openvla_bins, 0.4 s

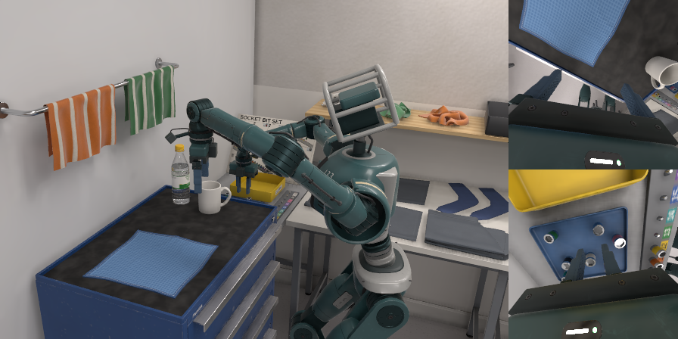R -46 87 2172, -2 93 37, 93 15 -33, 31. L -152 32 1490, -2 93 37, 7 -37 93, 110. Base. Camera 973, 2 -93 -37

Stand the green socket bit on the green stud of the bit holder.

85 119 166 128 128 128 71 128 128 128 128 128 128 255 128 128 128
